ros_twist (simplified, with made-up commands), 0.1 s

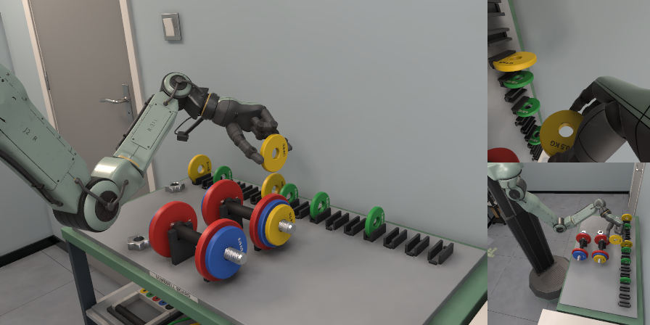R 603 342 205, 48 -65 -59, 81 59 0, 53, tips 21 8 149, 19 107 150, 8 54 76, -13 52 67. Base. Camera 387 -696 554, 13 93 -33, 98 -17 -8

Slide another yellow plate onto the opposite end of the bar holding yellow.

twist: {linear: {x: -0.212, y: 0.109, z: -0.002}, angular: {x: 0.00, y: 0.00, z: 0.00}}
gripper: {position: 0.038}
thumb: {thumb_x: 0.000, thumb_y: 0.000, thumb_z: 0.000}
index: {index_x: 0.000, index_y: 0.000, index_z: 0.000}
middle: {middle_x: 0.000, middle_y: 0.000, middle_z: 0.000}
ring: {ring_x: 0.000, ring_y: 0.000, ring_z: 0.000}
cmd_vel: {linear: {x: 0.000, y: 0.000}, angular: {z: 0.00}}
